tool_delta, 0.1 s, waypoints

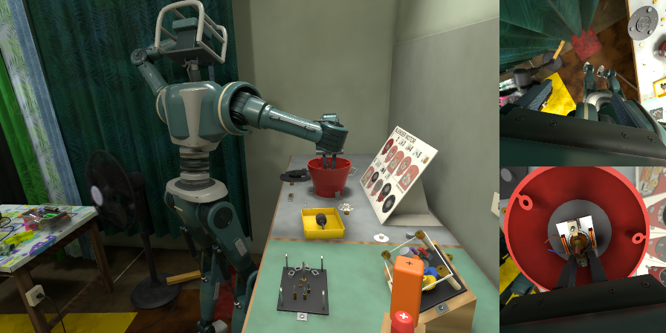R 309 422 1192, 0 100 0, 98 0 -21, 24. L -224 18 1496, 0 100 0, 69 0 -72, 110. Base. Camera 541, -2 30 95, 100 8 0

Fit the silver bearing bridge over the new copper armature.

R500500492500501500500 L500500500 B500500500
